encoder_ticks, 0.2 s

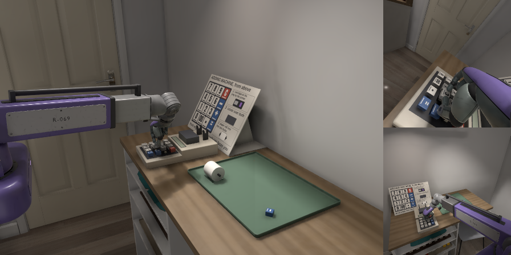R joints -14 83 113 38 -78 -77, 596 254 63, -9 1 -100, 6 100 1, 0, tips 18 32 105, 19 61 105, 7 33 70, -8 29 64, -17 31 57. Torso joints 695. Base. Camera 235 -856 558, 40 85 -34, 90 -44 -4
1893,2991,113,2481,1160,1167,0,18,32,105,19,61,105,7,33,70,-8,29,64,-17,31,57,695,0,0,2048

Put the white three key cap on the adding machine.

1896,2983,119,2488,1153,1175,0,18,35,102,20,56,102,7,33,70,-8,29,63,-17,31,57,695,0,0,2048
